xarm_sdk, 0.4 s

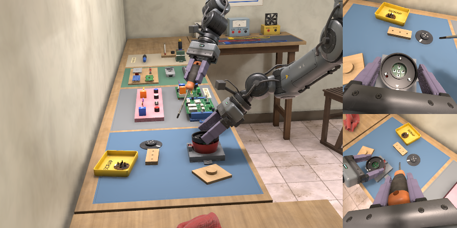R 360 -137 199, 42 51 -75, 80 -59 5, 33. L 344 22 69, 75 0 -66, -3 -100 -4, 82. Base. Camera 506 1176 544, -5 -94 -33, -100 7 -4
right.set_servo_cartesian([359.5, -136.8, 198.6, 176.0, -41.0, 56.2])
right.set_gripper_position(296)
left.set_servo_cartesian([344.4, 22.2, 69.3, -176.6, -48.9, -4.6])
left.set_gripper_position(739)
base.move(0.0, 0.0, 0.0)

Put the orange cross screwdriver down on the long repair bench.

right.set_servo_cartesian([395.8, -106.2, 208.2, 176.5, -36.9, 84.0])
right.set_gripper_position(178)
left.set_servo_cartesian([344.6, 22.3, 69.9, -176.6, -49.0, -4.6])
left.set_gripper_position(719)
